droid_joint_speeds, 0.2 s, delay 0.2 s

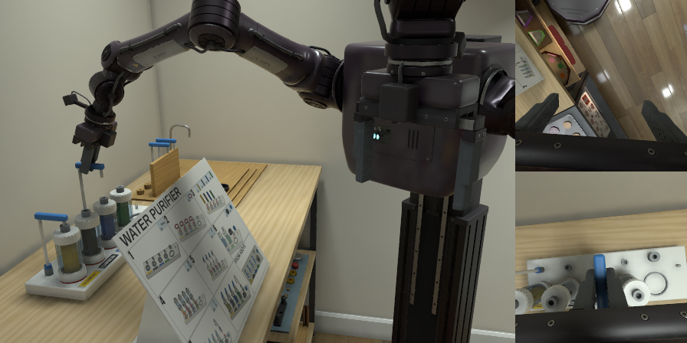R joints 120 6 111 86 49 16 46, 474 -634 1008, 21 -31 -93, -83 -55 0, 13. L joints 158 29 -139 99 -79 53 140, 462 221 1178, 0 0 -100, 0 100 0, 110. Torso joints 708. Base. Camera 925 478 1363, -64 -70 -32, -73 68 -2

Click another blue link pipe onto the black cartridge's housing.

[-0.14, -0.17, 0.23, -0.20, -0.13, 0.08, 0.33, 1.00, 0.00, 0.00, 0.00, 0.01, 0.00, 0.00, 0.00, 0.00, 0.000, 0.000, 0.000, 0.00]
